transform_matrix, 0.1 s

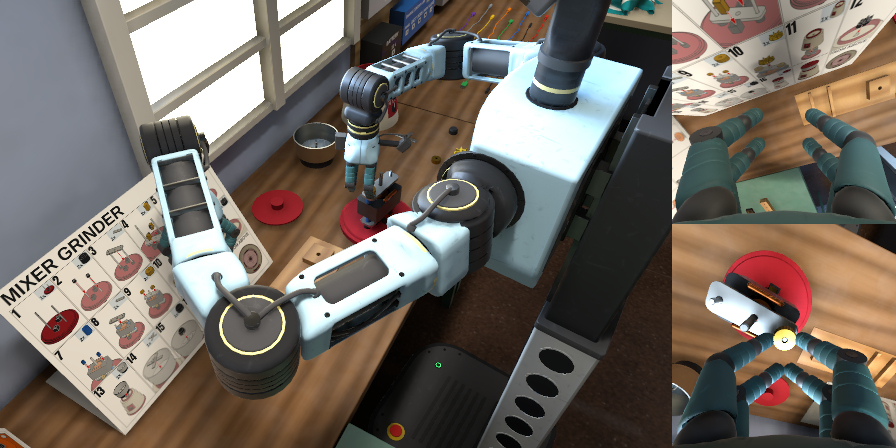R 356 -1 136, 0 0 -100, -45 89 0, 20, tips 18 -18 131, 19 19 131, -19 7 128, -19 -8 127. L 426 358 201, -1 0 -100, -23 -97 0, 43, tips 19 30 131, 19 -30 131, -19 -29 131, -19 30 131. Base. Camera -68 674 815, 42 -57 -70, -81 -58 0
right matrix: -0.891 -0.454 -0.005 0.356 -0.454 0.891 0.001 -0.001 0.004 0.003 -1.000 0.136; gripper: 0.020; thumb: 0.018 -0.018 0.131; index: 0.019 0.019 0.131; middle: -0.019 0.007 0.128; ring: -0.019 -0.008 0.127
left matrix: 0.973 -0.232 -0.009 0.426 -0.232 -0.973 -0.001 0.358 -0.008 0.003 -1.000 0.201; gripper: 0.043; thumb: 0.019 0.030 0.131; index: 0.019 -0.030 0.131; middle: -0.019 -0.029 0.131; ring: -0.019 0.030 0.131
base: 0.000 0.000 0.000

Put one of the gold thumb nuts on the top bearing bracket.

right matrix: -0.630 -0.777 0.000 0.353 -0.777 0.630 0.004 0.005 -0.003 0.002 -1.000 0.136; gripper: 0.026; thumb: 0.018 -0.022 0.131; index: 0.019 0.022 0.131; middle: -0.019 0.011 0.128; ring: -0.019 -0.012 0.127
left matrix: 0.973 -0.232 -0.009 0.426 -0.232 -0.973 -0.001 0.358 -0.009 0.003 -1.000 0.201
